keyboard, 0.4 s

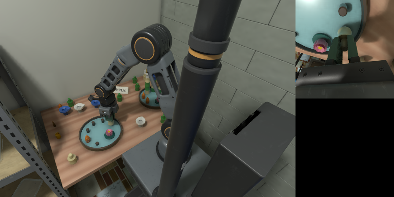R -174 632 584, 0 100 1, 21 -1 98, 15. Base. Camera 704, 2 65 76, 100 -4 0

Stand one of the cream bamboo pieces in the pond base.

> f11 x10
